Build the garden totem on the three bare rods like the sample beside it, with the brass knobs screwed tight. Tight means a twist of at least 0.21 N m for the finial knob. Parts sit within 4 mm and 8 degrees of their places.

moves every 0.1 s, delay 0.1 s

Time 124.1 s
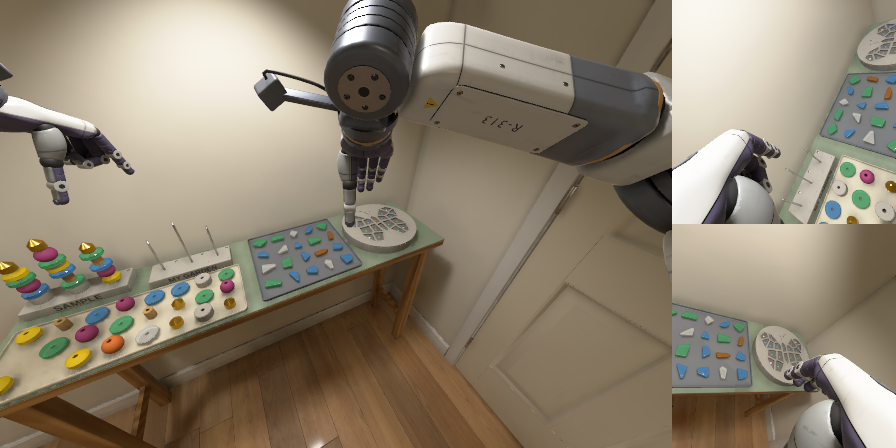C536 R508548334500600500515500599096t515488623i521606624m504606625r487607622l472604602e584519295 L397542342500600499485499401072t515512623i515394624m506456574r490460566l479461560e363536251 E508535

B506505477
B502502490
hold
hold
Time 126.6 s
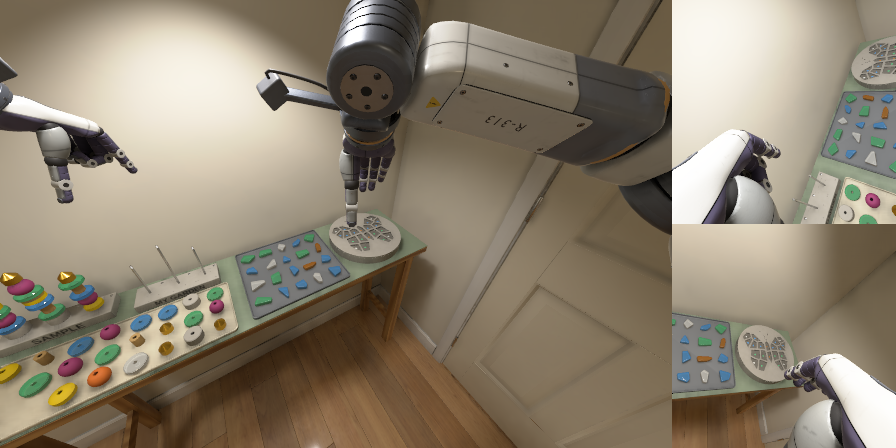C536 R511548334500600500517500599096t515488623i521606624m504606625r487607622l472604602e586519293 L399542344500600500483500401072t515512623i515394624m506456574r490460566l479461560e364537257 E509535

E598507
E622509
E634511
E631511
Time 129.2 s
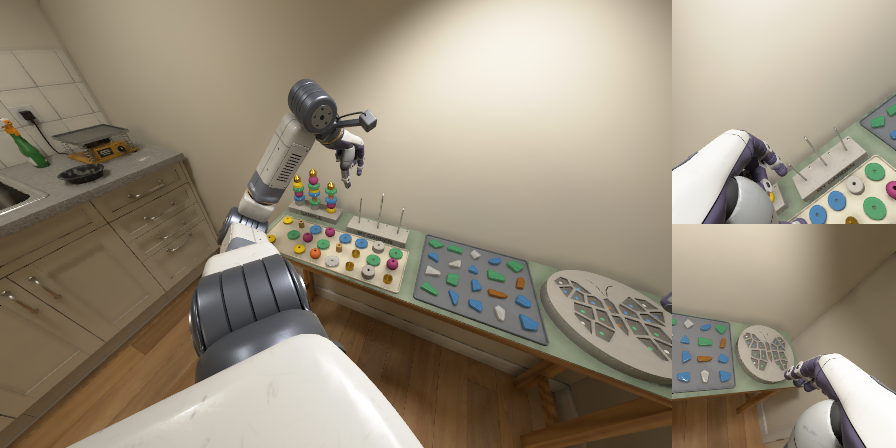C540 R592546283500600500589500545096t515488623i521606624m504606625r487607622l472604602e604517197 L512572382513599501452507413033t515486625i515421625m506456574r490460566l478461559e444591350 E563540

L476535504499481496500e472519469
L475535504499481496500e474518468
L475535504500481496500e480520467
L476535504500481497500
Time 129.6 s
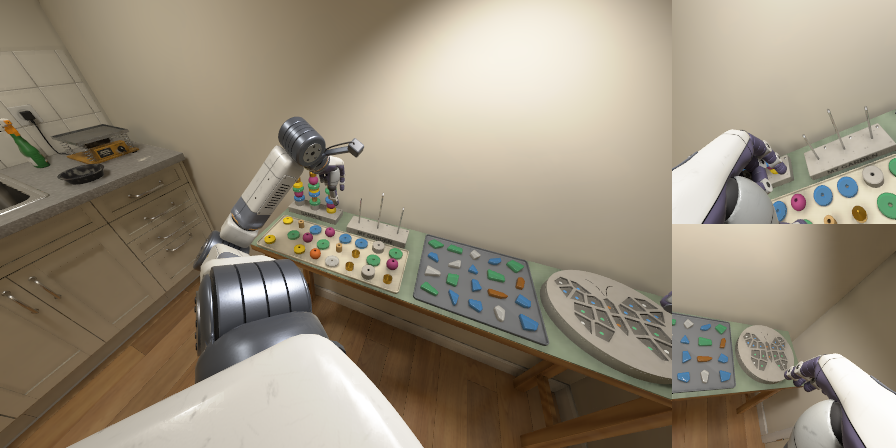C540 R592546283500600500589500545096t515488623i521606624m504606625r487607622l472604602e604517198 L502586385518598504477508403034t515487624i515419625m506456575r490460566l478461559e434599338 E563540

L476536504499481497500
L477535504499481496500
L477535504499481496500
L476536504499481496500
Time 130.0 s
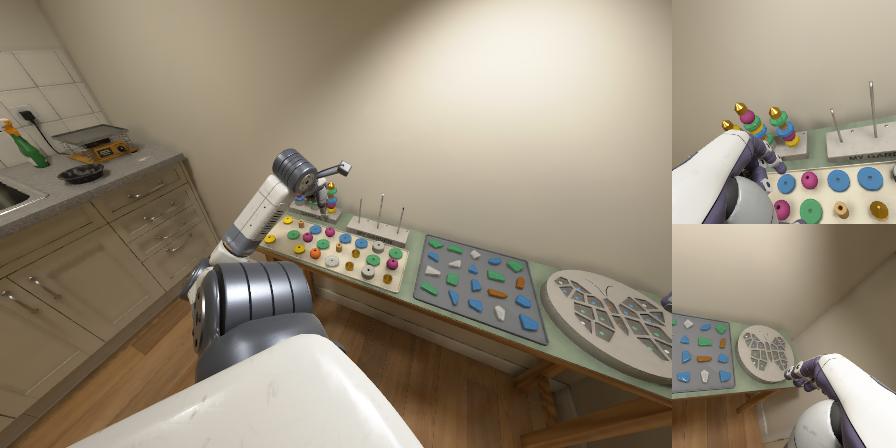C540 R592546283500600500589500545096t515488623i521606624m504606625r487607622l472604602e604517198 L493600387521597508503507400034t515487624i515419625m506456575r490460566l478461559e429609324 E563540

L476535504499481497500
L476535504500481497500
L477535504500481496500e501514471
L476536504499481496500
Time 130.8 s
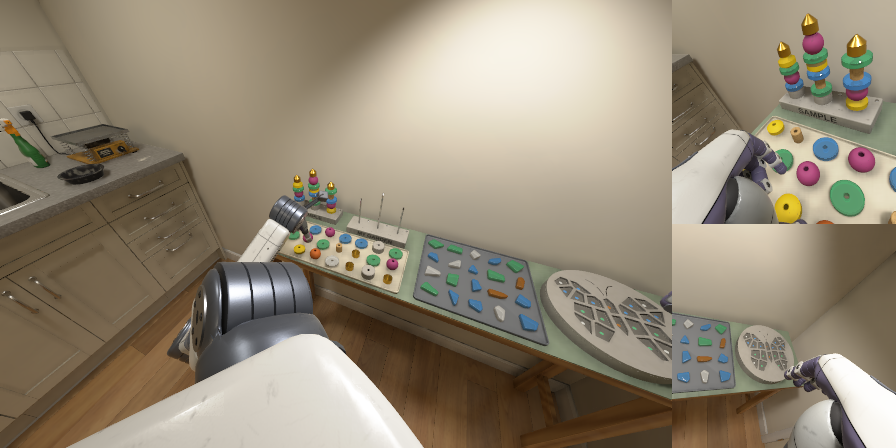C540 R592546283500600500589500545096t515488623i521606624m504606625r487607622l472604602e604517198 L474628390525595518554502416034t515487624i515419625m506456575r490460566l478461559e431623301 E563540

L489516501500491499500
L495508501500495499500
hold
hold
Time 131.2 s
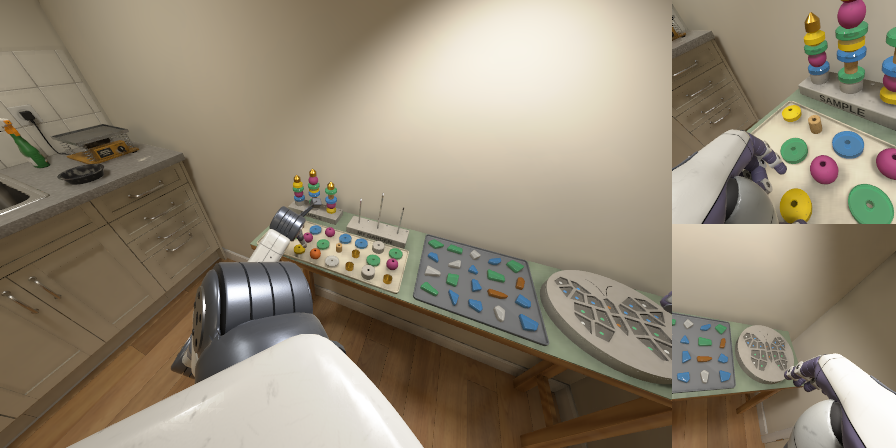C540 R592546283500600500589500545096t515488623i521606624m504606625r487607622l472604602e604517198 L469636391525595521565500424034t515487624i515419625m506456575r490460566l478461559e434626297 E563540

hold
L499504499e496498498
L497509499
L497516499
L498520499
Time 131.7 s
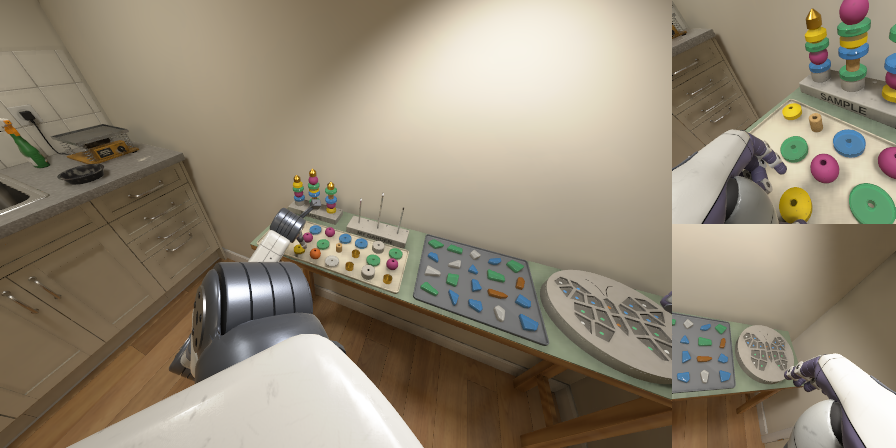C540 R592546283500600500589500545096t515488623i521606624m504606625r487607622l472604602e604517198 L468638391525595521565500424034t515487624i515419625m506456575r490460566l478461559e433625296 E563540

L499519499
L500514500
hold
L500502500
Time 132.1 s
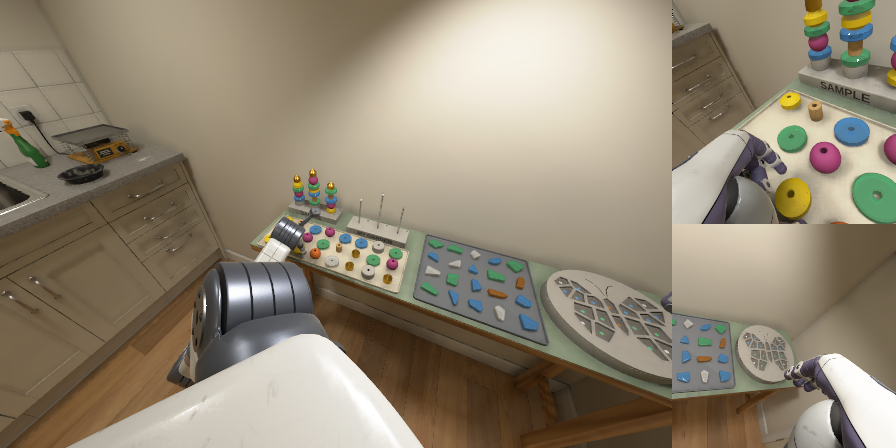C540 R592546283500600500589500545096t515488623i521606624m504606625r487607622l472604602e604517198 L468645391525595521565500424034t515487624i515419625m506456575r490460566l478461559e434627293 E563540

hold
hold
L500501500
L500502500
L500504500
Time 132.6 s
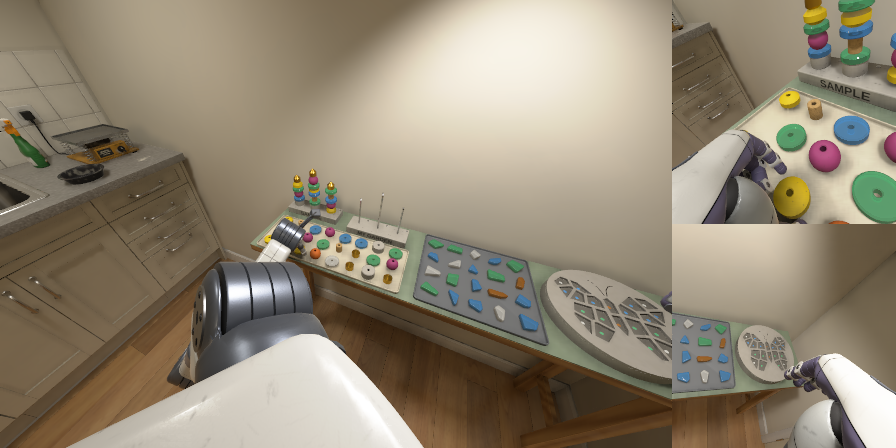C540 R592546283500600500589500545096t515488623i521606624m504606625r487607622l472604602e604517198 L468645391525595521565500424034t515487624i515419625m506456575r490460566l478461559e434627292 E563540

L500504500
L500504500
L500504500
L500504500
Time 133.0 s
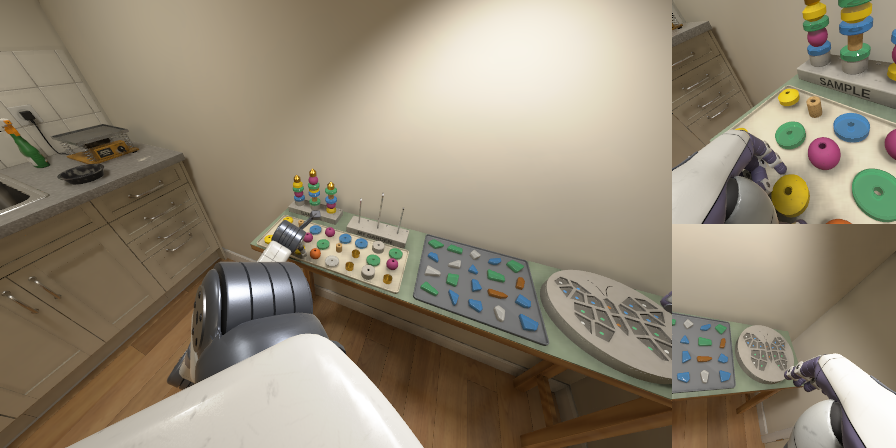C540 R592546283500600500589500545096t515488623i521606624m504606625r487607622l472604602e604517198 L468647391525595521565500424034t515487624i515419625m506456575r490460566l478461559e434627292 E563540

L500504500
L500504500
L500500500
Li499500500
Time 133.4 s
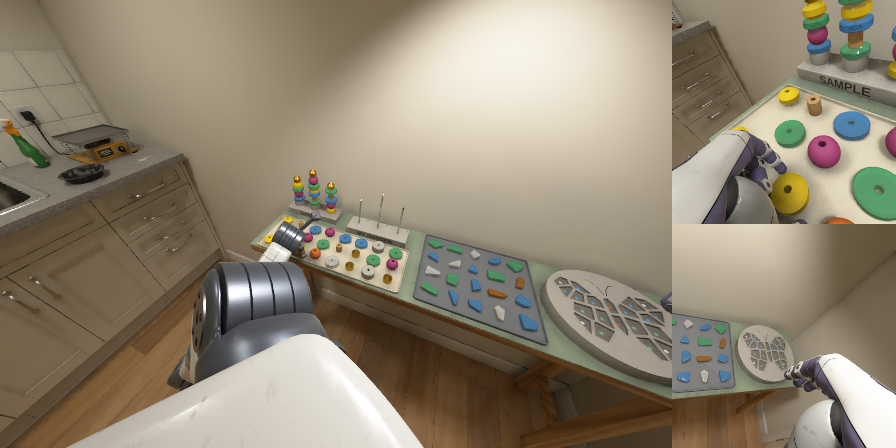C540 R592546283500600500589500545096t515488623i521606624m504606625r487607622l472604602e604517198 L468648391525594521565500424034t516487624i516419625m506456575r490460566l478461559e435627292 E563540

hold
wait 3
L500499500
L500498500
hold
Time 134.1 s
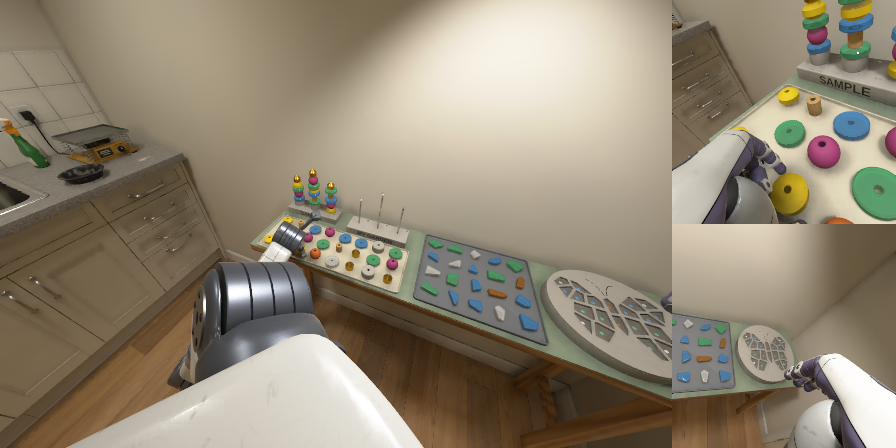C540 R592546283500600500589500545096t515488623i521606624m504606625r487607622l472604602e604517198 L468648391525595521565500424034t515487624i515419625m506456575r490460566l478461559e435627291 E563540

hold
hold
Lt500495500i501505500
hold
Lt500495500i500505500
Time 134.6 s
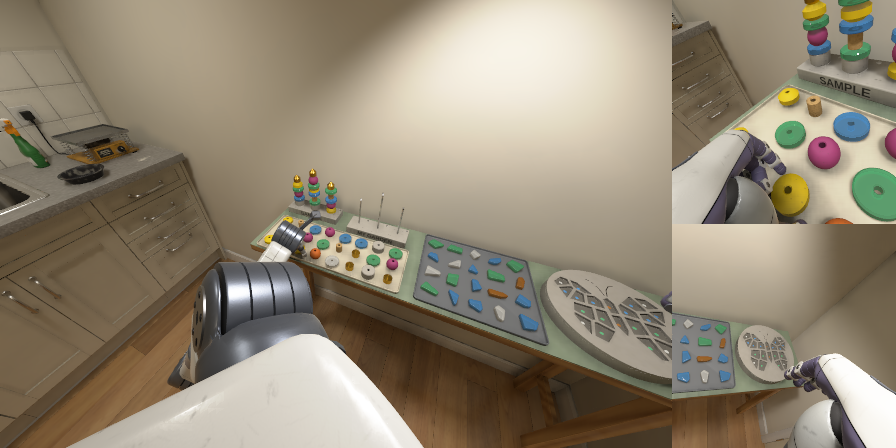C540 R592546283500600500589500545096t515488623i521606624m504606625r487607622l472604602e604517198 L468647391525595521565500424033t515486624i515420626m506456575r490460566l478461559e435627291 E563540

Lt500496500i500505500
Lt500496500i500505500
Li500505500
Lt499500500i500501500
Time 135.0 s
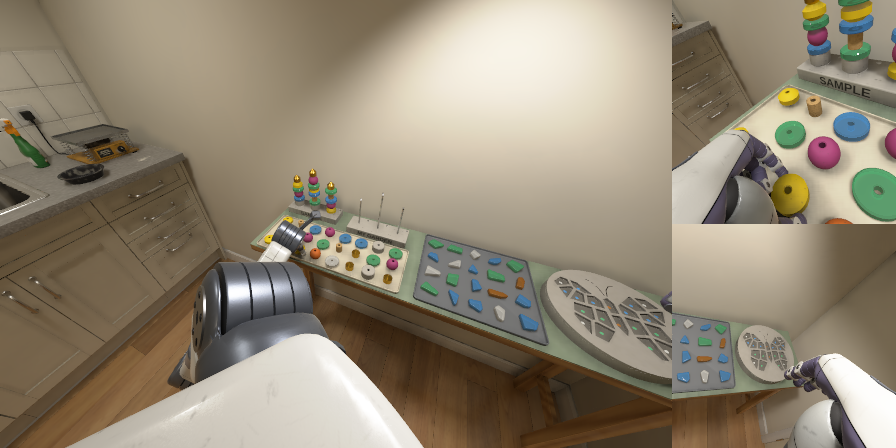C540 R592546283500600500589500545096t515488623i521606624m504606625r487607622l472604602e604517198 L468647391525595521565500424024t515481624i515426626m506456575r490460566l478461559e435627291 E563540

Lt500496499i500505499m500500499
Lt501491498i501509498m500500497r500500497l501500498
Lt501488498i501511498
L500498500m500500497r500500497l501499497
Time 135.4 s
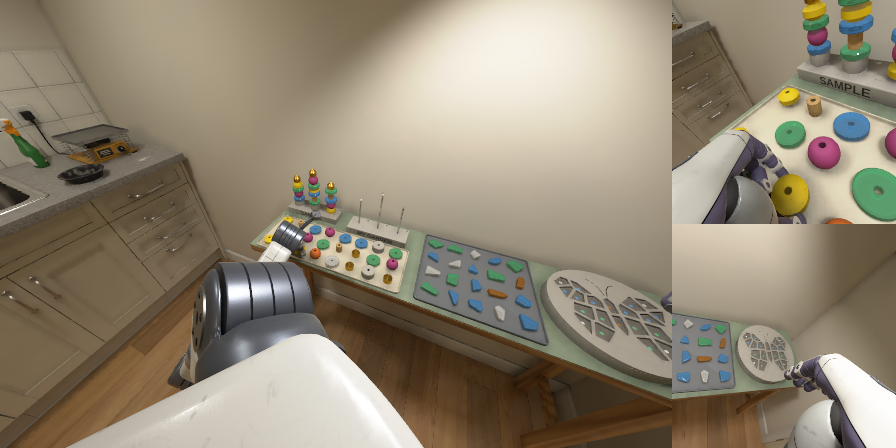C540 R592546283500600500589500545096t515488623i521606624m504606625r487607622l472604602e604517198 L468647391525595521565500424023t515480624i515428625m506456574r490460565l479461559e435627291 E563540

L501492500i501512498m500500497r500500497
L503485501m500500497l500500498
L514479502500501500500m500500497r500500497l500500498
L526476504500503500500t500489498m500500497l500500498
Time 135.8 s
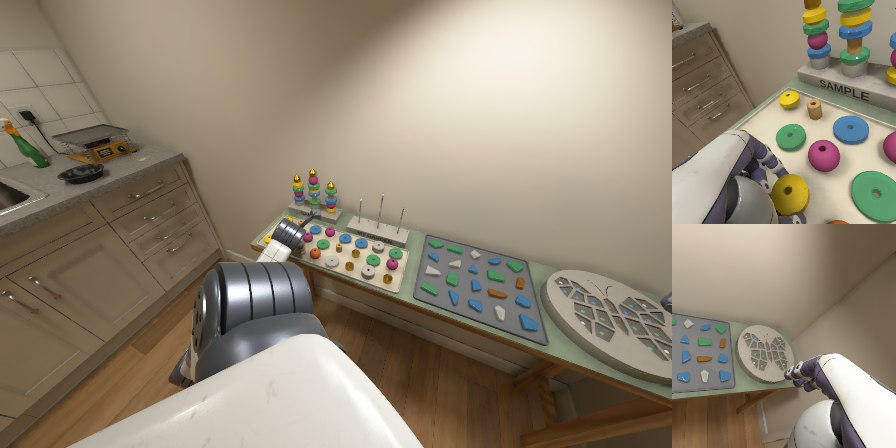C540 R592546283500600500589500545096t515488623i521606624m504606625r487607622l472604602e604517198 L468644391525595521565500424022t515479624i515429626m506456570r490460561l479460556e435627293 E563540

L540475506500504500500m500500497r500499497l500499498e512499533
L547477507500504500500e517499537
L551478507500504500500m500500497r500499498l500499498e522499540
L552479507500504500500e526498540
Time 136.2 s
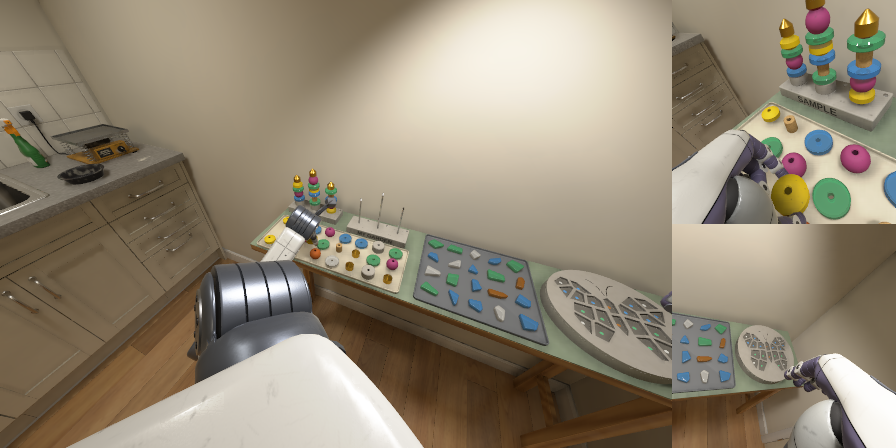C540 R592546283500600500589500545096t515488623i521606624m504606625r487607622l472604602e604517198 L482635393526595520562500421022t515479624i515429626m506456566r490460558l478459553e440627304 E563540

L551479508500504500500e528495539
L552478508500504500500m500499498r500499499l500499499e531493539
L552478507500505500500e533491537
L551479507500505500500e534490535
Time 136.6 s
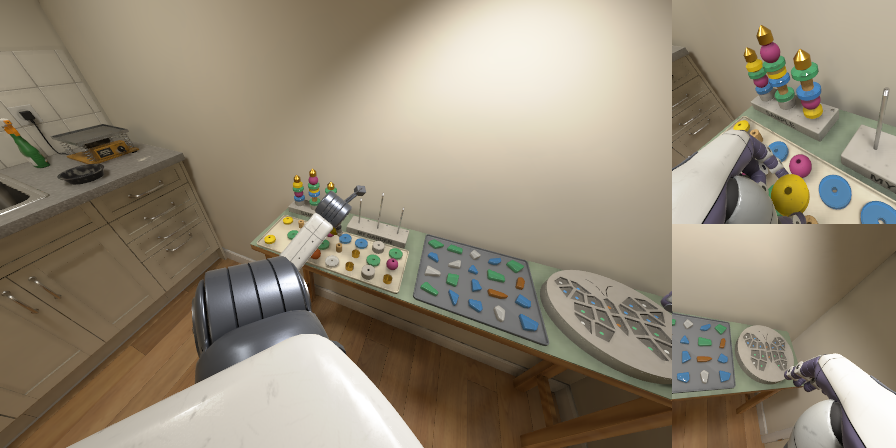C540 R592546283500600500589500545096t515488623i521606624m504606625r487607622l472604602e604517198 L503626396527595519557500418022t515479624i515429626m506456563r490459557l478458552e451625320 E563540

L551479508500504500500r499498499e537488533
L551479507500504500500e539487530
L552478507500505500500e541486528
L552478507500505499500e542485525
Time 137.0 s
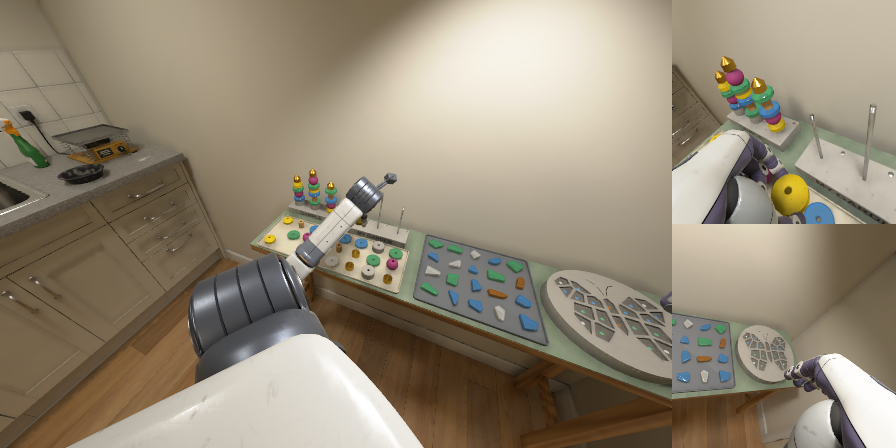C540 R592546283500600500589500545096t515488623i521606624m504606625r487607622l472604602e604517198 L524618398527595517553501415022t515479624i515429626m506455562r490457556l478458551e466621333 E563540

L551479508500504499500e543484521
L551480509500504499500e544482517
L549485513500504500500e542482513
L546490516500504500500e537483510
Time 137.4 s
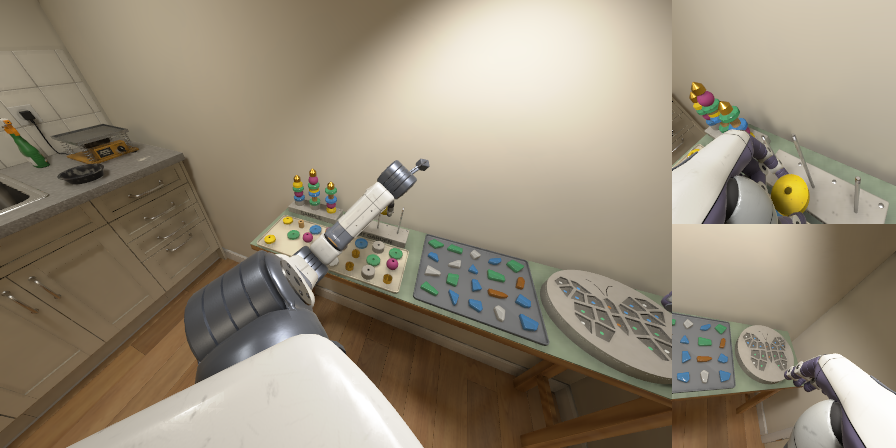C540 R592546283500600500589500545096t515488623i521606624m504606625r487607622l472604602e603517198 L545610401528595515548500412022t515479624i515429626m506455562r490457556l478458551e483614342 E563540

L535496516500504499500
L522499512
L510501507
hold
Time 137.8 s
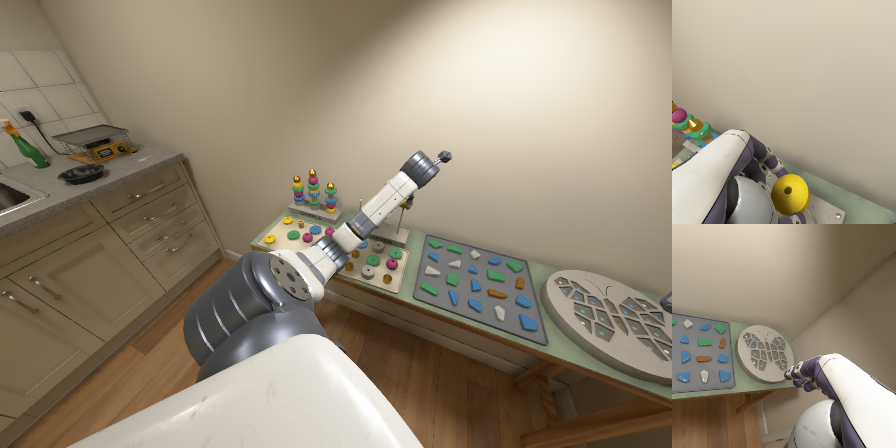C540 R592547283500600500589500545096t515488623i521606624m504606625r487607622l472604602e603517197 L559607407529595514543500410022t515479624i515429626m506455562r490457556l478458551e495609345 E563540

hold
hold
L500501500
L500503500
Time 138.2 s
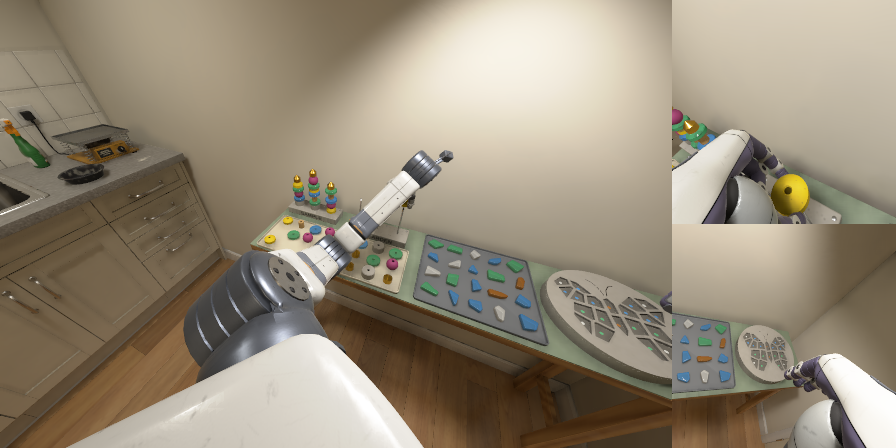C540 R592546283500600500589500545096t515488623i521606624m504606625r487607622l472604602e604517198 L560608408529595514543500410022t515479624i515429626m506455562r490457556l478458551e496608345 E563540

L500505500
L500506499
L500506499
L500506500
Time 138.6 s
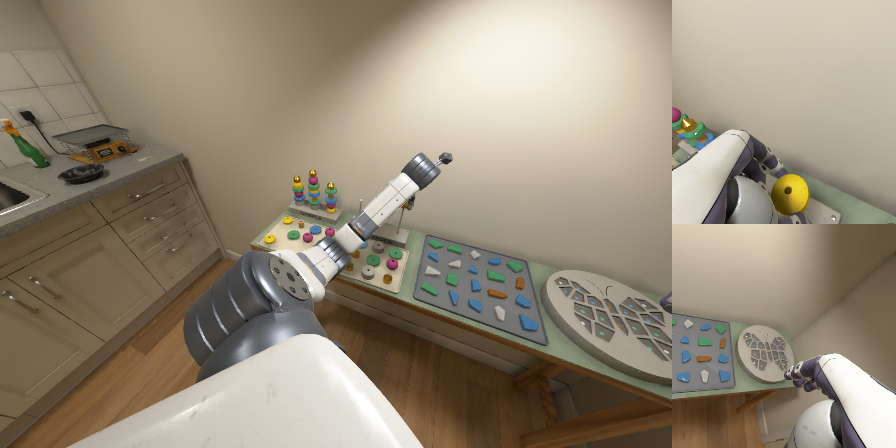C540 R592546283500600500589500545096t515488623i521606624m504606625r487607622l472604602e604517198 L560609408529595514543500410022t515479624i515429626m506455562r490457556l478458551e495609344 E563540

L500506500
L499506500
L499505500
hold
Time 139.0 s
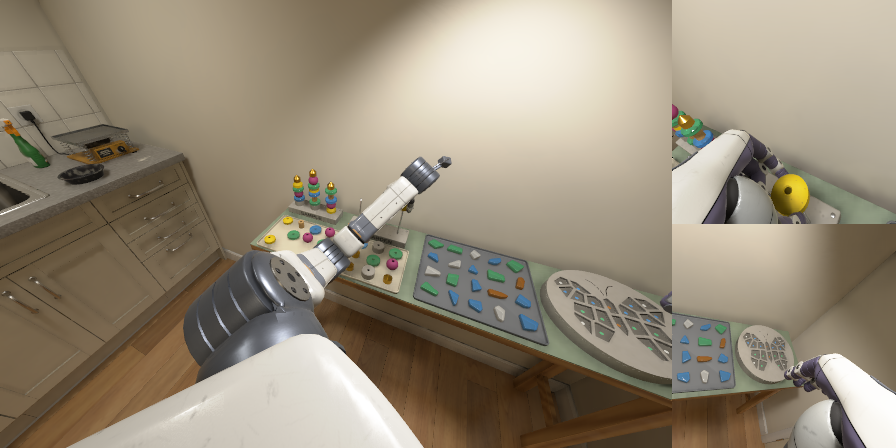C540 R592546283500600500589500545096t515488623i521606624m504606625r487607622l472604602e604517197 L560612407530595514543500410022t515479624i515429626m506455562r490457556l478458551e495610344 E563540

hold
hold
L500506500
L500513500
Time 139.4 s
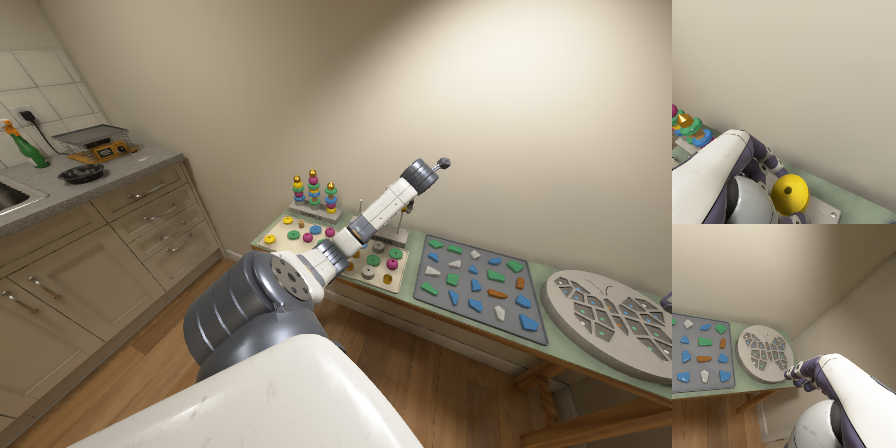C540 R592546283500600500589500545096t515488623i521606624m504606625r487607622l472604602e604517198 L560613408530595514543500410022t515479624i515429626m506455562r490457556l478458551e494611343 E563540

L500524500
L500532500
L500537500
L500538500
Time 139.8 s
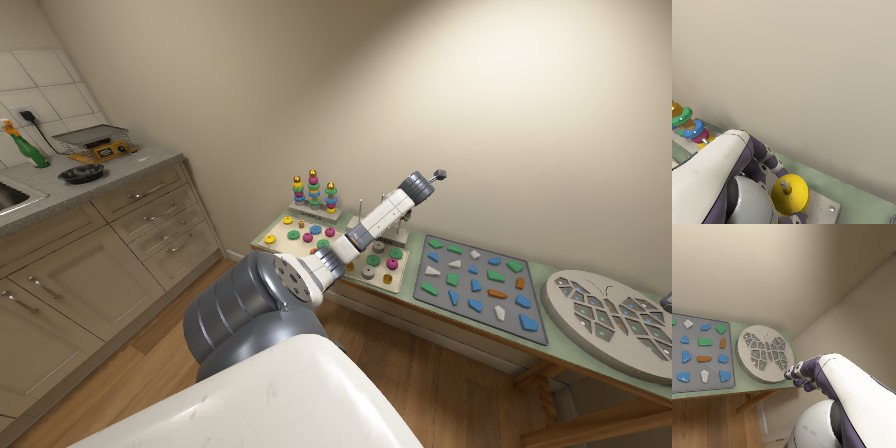C540 R592546283500600500589500545096t515488623i521606624m504606625r487607622l472604602e604517198 L560623408529595514543500410022t515479624i515429626m506455562r490457556l478458551e492614341 E563540

L500537500e491510492
L500535500
L500526500
L500517500
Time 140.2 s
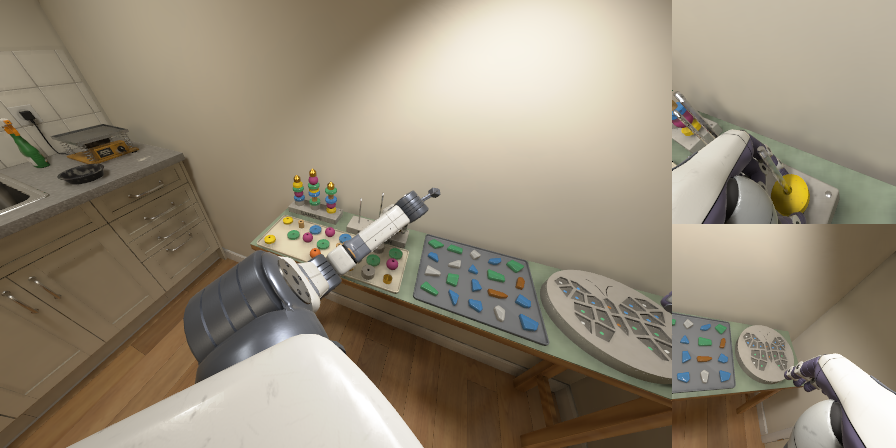C540 R592546283500600500589500545096t515488623i521606624m504606625r487607622l472604602e604517197 L560637408529595514543500410022t515479624i515429626m506455562r490457556l478458551e489618337 E563540

hold
L500502500
hold
L500500500
hold
Lt500494499i500506499
Lt499500500i500501500
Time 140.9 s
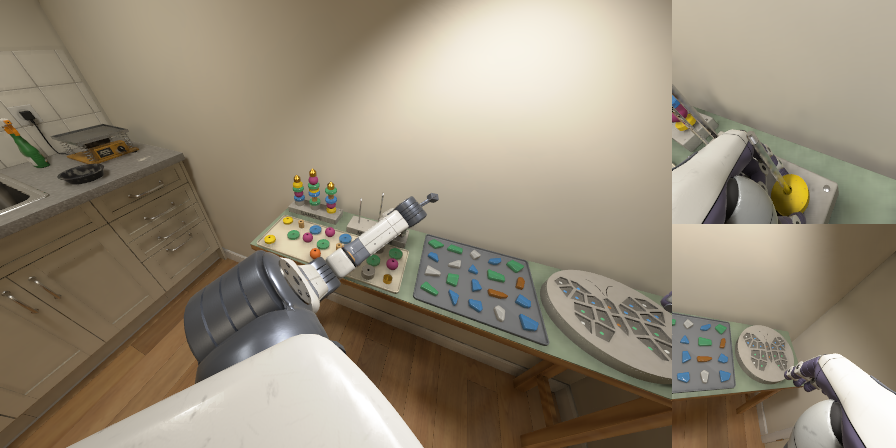C540 R592546283500600500589500545096t515488623i521606624m504606625r487607622l472604602e604517198 L560640408530595514543500410022t515479624i515429626m506455562r490457556l478458551e489619336 E563540

Lt500502500i500498500
Lt500504500i500496500
Lt500507500i500492500m500501503r500501502l500501501
Lt500505500m500501507r501504503l501502504
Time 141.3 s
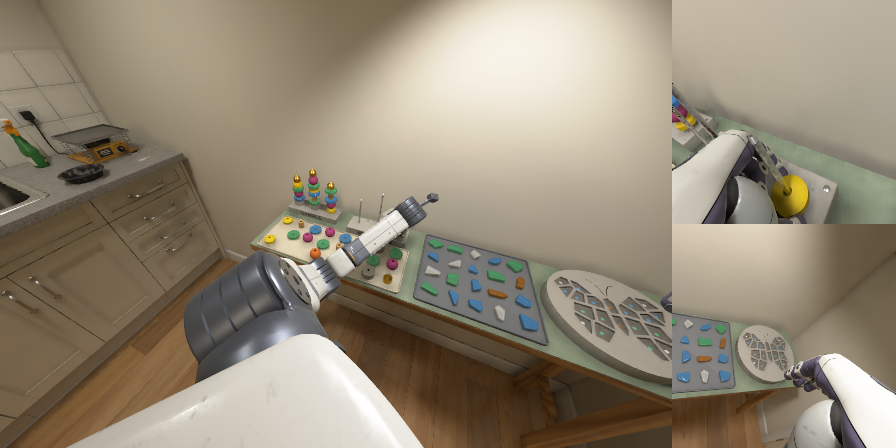C540 R592546283500600500589500545096t515488623i521606624m504606625r487607622l472604602e604517198 L560640408530595514543500410027t515483624i515425626m506455562r490457556l478458551e489619336 E563540

Lt500502500i500496500m500502507r500501505l500501503
Lm500500506r500501503l501502505
L497500497i500501500m500500505r500499505l500500503
L493500492l500500503
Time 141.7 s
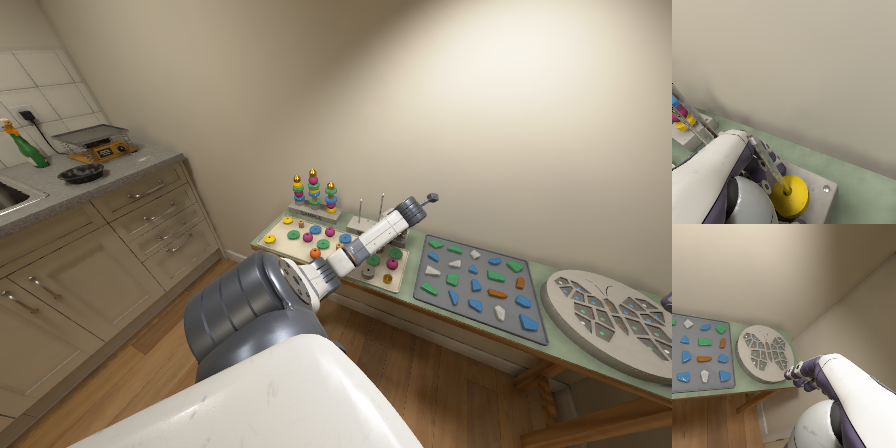C540 R592546283500600500589500545096t515488623i521606624m504606625r487607622l472604602e604517198 L560640408530595514543500410033t515486624i515420626m506457571r490459561l478460556e489619336 E563540

L487499481m500500503r500499503l500500502
L482498469r500500502
L481497457
L485495450l501500501e477512483
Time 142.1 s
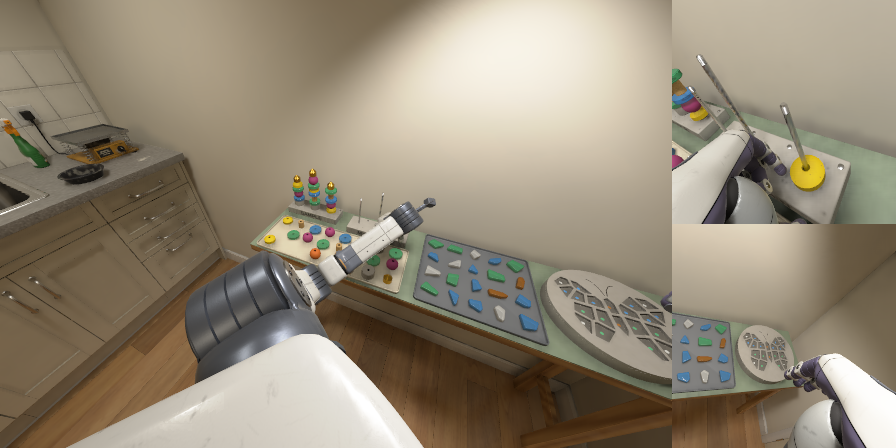C540 R592546283500600500589500545096t515488623i521606624m504606625r487607622l472604602e604517197 L554640399530594514543500410032t515486624i515421626m506457574r490459565l478460558e483622333 E563540

L489493447r500501501
L491493448
L493495456500500501500l500501501
L495497469
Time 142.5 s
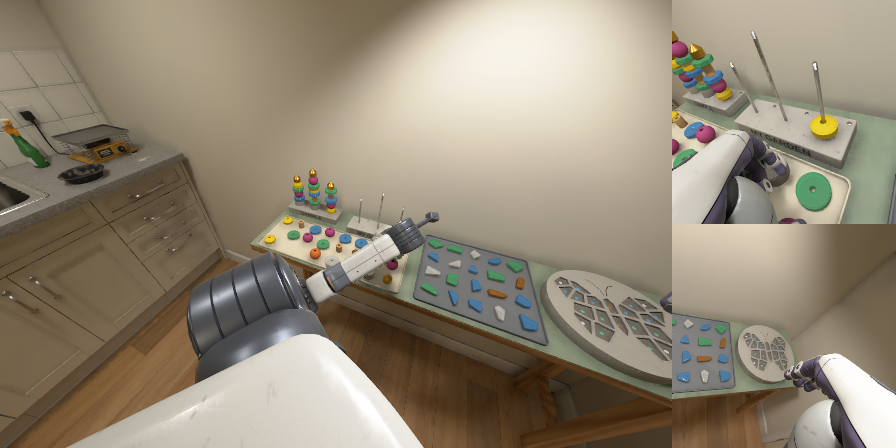C540 R592546283500600500589500545096t515488623i521606624m504606625r487607622l472604602e604517198 L549637378530594514543500410032t515486624i515421626m506457574r490460566l479460559e475628326 E563540

L498498482
L499499493
hold
L500500500
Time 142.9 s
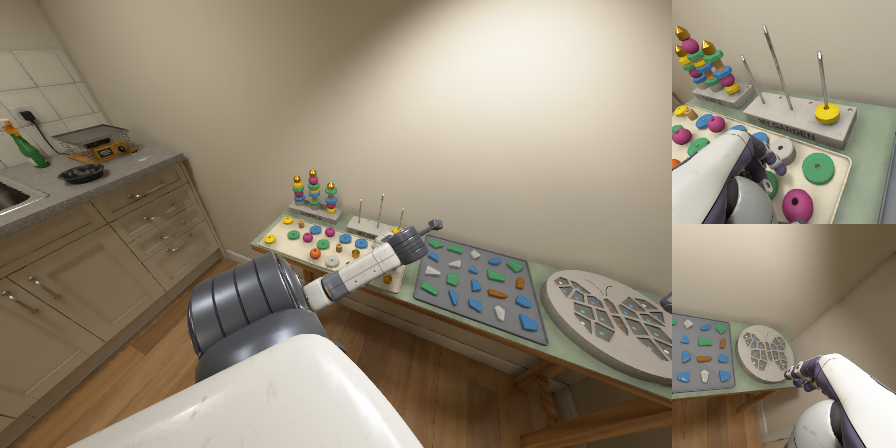C540 R592546283500600500589500545096t515488623i521606624m504606625r487607622l472604602e604517198 L548636372529595515543501410032t515486624i515421626m506457574r490460566l478461560e474629322 E563540

hold
L500501500
L500505500
L500510500
L501517500
L501521500
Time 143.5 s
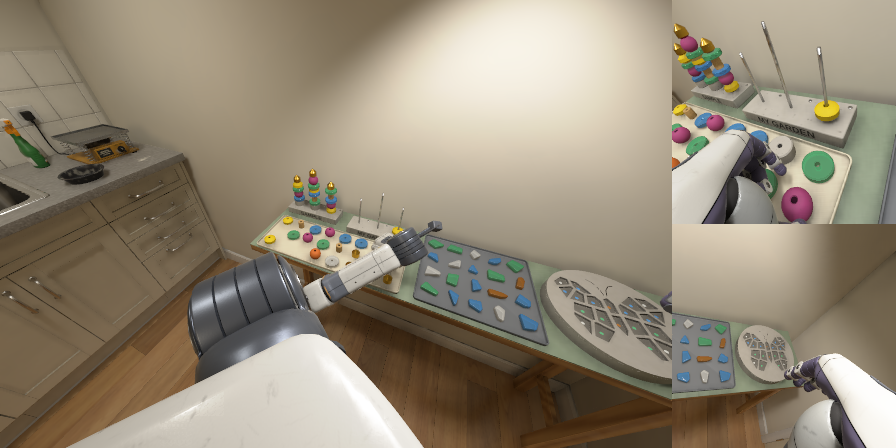C540 R592546283500600500589500545096t515488623i521606624m504606625r487607622l472604602e604517198 L548638372529595514543501410032t515486624i515421626m506457574r490460566l478461560e473630322 E563540

L500520499e493502495
L500513499500500499500
L500506500
hold
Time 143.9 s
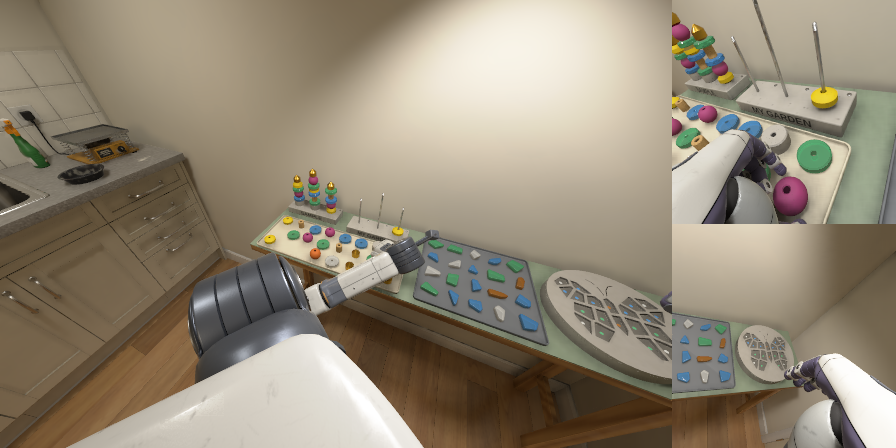C540 R592546283500600500589500545096t515488623i521606624m504606625r487607622l472604602e604517198 L549645372529595515543500410032t515486624i515421626m506457574r490460566l478461560e471631320 E563540

hold
hold
Lt500495500i500505500
hold
Lt500495500i500506500
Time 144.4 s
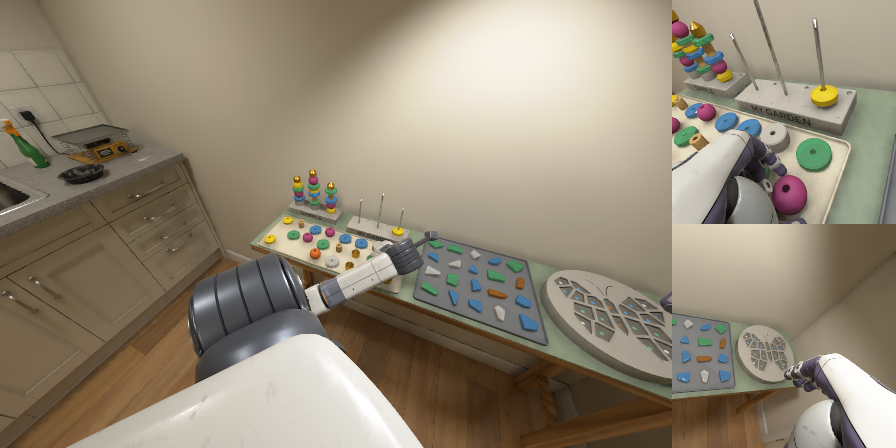C540 R592546283500600500589500545096t515488623i521606624m504606625r487607622l472604602e604517198 L548646372530594514543500410029t515484624i515423626m506457574r490460566l478461560e471631319 E563540

Lt500496500i500506500
Lt500496500i500507500
Lt500496500i500507499
Lt501500500i500503499
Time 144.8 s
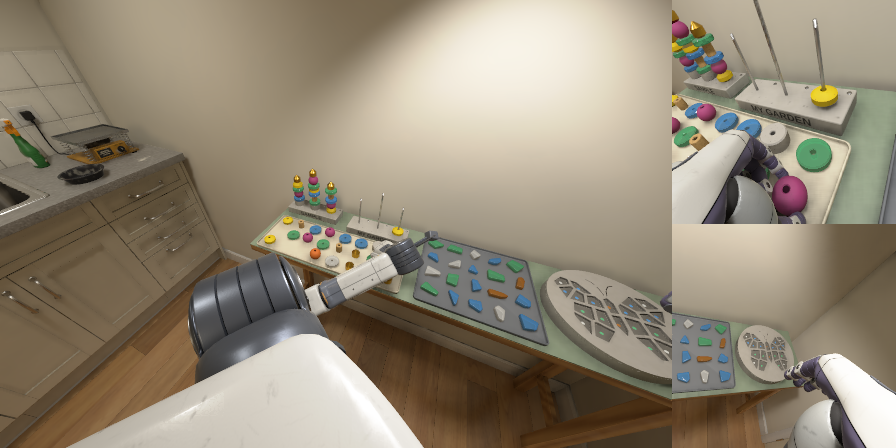C540 R592546283500600500589500545096t515488623i521606624m504606625r487607622l472604602e604517198 L548646372530594514543500410022t515479624i515429626m506457574r490460566l478461560e471631319 E563540

Lt500496499i501507498m500500499l501500499
Lt501490498i502510498m500500497r500500497l501500497
Lt501487498i502512498
L500497500i501511498m500500497r500500497l501500497
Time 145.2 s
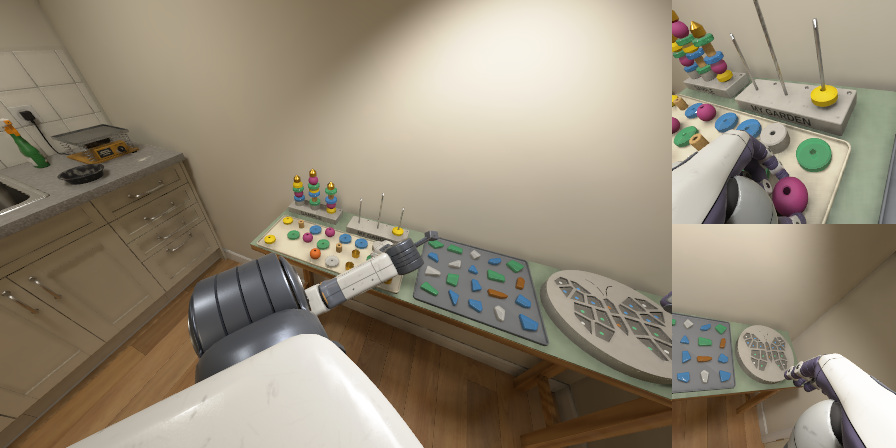C540 R592546283500600500589500545096t515488623i521606624m504606625r487607622l472604602e604517198 L548646372530594514543500410021t515480624i515431625m506457572r490460564l479461558e471631319 E563540

L500490501m500500497r500500497l501500497
L501479505m500500497r500500497
L504468512m500500497r500500497l500500498
L507461521m500500497r500500497l500500498
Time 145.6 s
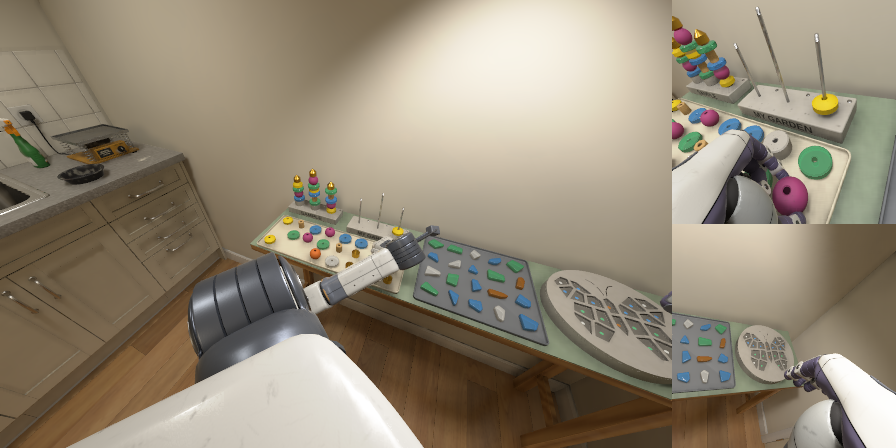C540 R592546283500600500589500545096t515488623i521606624m504606625r487607622l472604602e604517198 L549640373530594514543500410020t515479624i515431625m506457569r490460561l479461555e472630321 E563540

L509458528e523483529
L510457531m500500497r500499498l500499498e524479531
L510457532
L509458533
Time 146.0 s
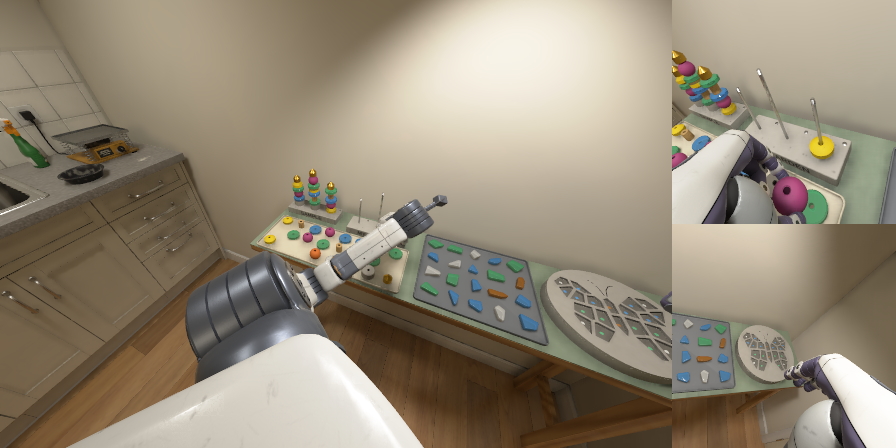C540 R592546283500600500589500545096t515488623i521606624m504606625r487607622l472604602e604517197 L553624384530594514543500410020t515479624i515431625m507457565r491460558l479460552e481624331 E563540

L510458533m500499498r499499499l500499499
L511464535500500500500
L512473539
L511484537m500499499r500499499l500499499
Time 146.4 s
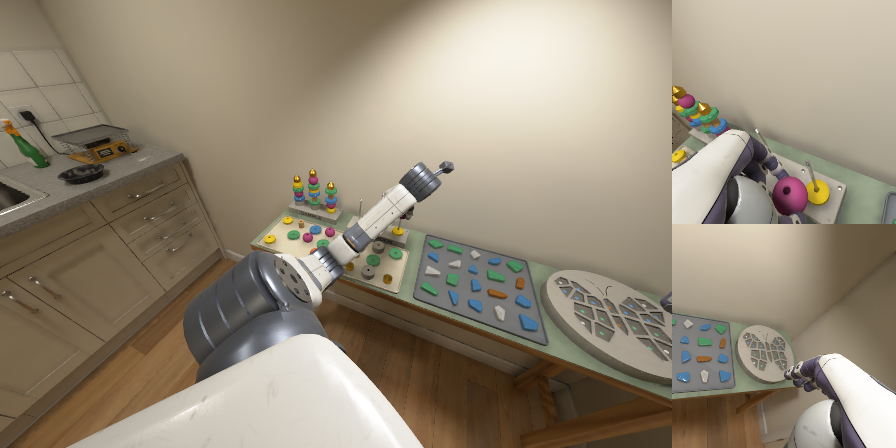C540 R592546283500600500589500545096t515488623i521606624m504606625r487607622l472604602e604517198 L557608398529595514543500410021t515479624i515431625m507456563r490459557l478459551e492614341 E563540

L509493528
L505499516
hold
hold
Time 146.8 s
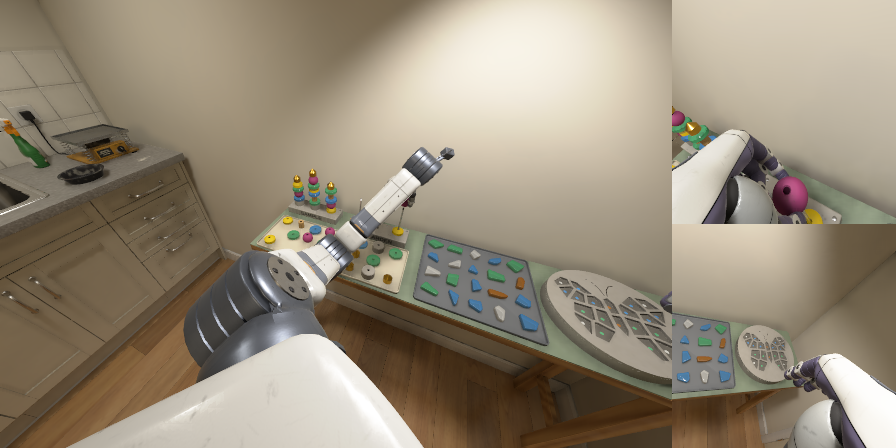C540 R592546283500600500589500545096t515488623i521606624m504606625r487607622l472604602e603517197 L560606408529595514543500410021t515479624i515431625m506455562r490458556l478458551e497608345 E563540

L500500500
hold
L500501500
L501503500
L501506500
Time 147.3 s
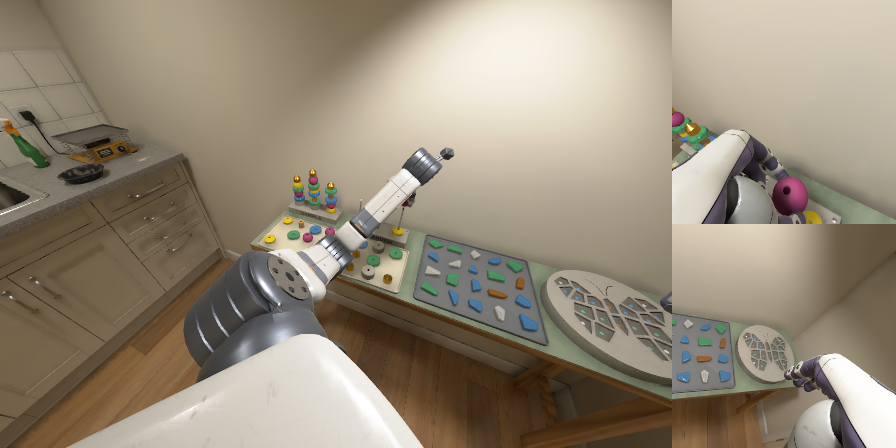C540 R592546283500600500589500545096t515488623i521606624m504606625r487607622l472604602e604517197 L560606408529595514543500410021t515479624i515431625m506455562r490458556l478458551e497608345 E563540

L501510500
L500512500
L500514500e493505498
L500518500
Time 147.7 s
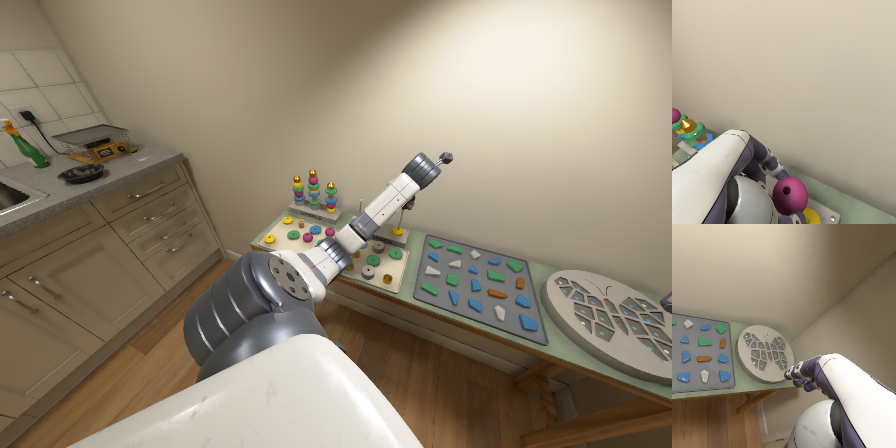C540 R592546283500600500589500545096t515488623i521606624m504606625r487607622l472604602e604517198 L560609408529595514543500410021t515479624i515431625m506455562r490458556l478458551e496610344 E563540

L500527500
L500536500
L500541500
L500540500
